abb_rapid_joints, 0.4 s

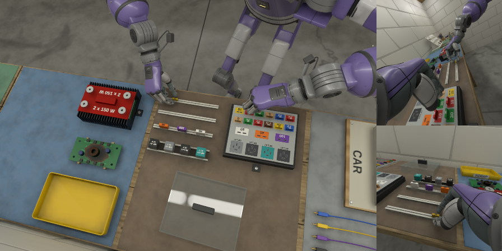R joints 130 60 -109 121 -115 32 -111, 508 -84 24, -8 48 -87, 97 26 5, 5, tips 15 32 124, 16 62 125, 6 44 74, -10 40 66. L joints 134 84 -102 133 101 -32 -7, 436 159 85, 15 -32 -94, -61 72 -34, 0, tips 21 -44 81, 18 -48 125, 6 -43 74, -10 -40 66. Torso joints 322. Base. Camera 800 256 827, -27 -28 -92, -54 84 -9
T_ROB_R: MoveAbsJ [130.1,59.9,-108.5,120.8,-114.5,31.7,-111.5], vmax, fine, tool0;
T_ROB_R: g_MoveTo 5.3;
T_ROB_R: Set_thumb [14.9,32.3,124.1];
T_ROB_R: Set_index [15.7,61.5,125.3];
T_ROB_R: Set_middle [6.2,43.6,74.4];
T_ROB_R: Set_ring [-10.0,40.4,66.1];
T_ROB_L: MoveAbsJ [134.1,84.5,-102.0,132.7,100.8,-31.9,-6.9], vmax, fine, tool0;
T_ROB_L: g_MoveTo 0.0;
T_ROB_L: Set_thumb [21.2,-44.0,80.5];
T_ROB_L: Set_index [17.6,-47.7,124.5];
T_ROB_L: Set_middle [6.0,-43.5,74.4];
T_ROB_L: Set_ring [-9.8,-40.2,66.3];
Set_torso [322.0];
Set_base [0.0,0.0,0.0];

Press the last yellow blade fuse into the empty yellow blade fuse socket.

T_ROB_R: MoveAbsJ [130.2,59.9,-108.5,120.9,-114.6,31.7,-111.4], vmax, fine, tool0;
T_ROB_R: g_MoveTo 0.0;
T_ROB_R: Set_thumb [14.9,38.9,124.1];
T_ROB_R: Set_index [16.7,53.8,125.5];
T_ROB_R: Set_middle [6.1,43.7,74.5];
T_ROB_R: Set_ring [-10.0,40.3,65.9];
T_ROB_L: Set_thumb [21.2,-44.1,80.6];
T_ROB_L: Set_index [17.4,-46.9,124.5];
T_ROB_L: Set_middle [5.7,-43.4,73.8];
T_ROB_L: Set_ring [-9.8,-40.2,66.2];
Set_base [-0.2,0.0,0.0];
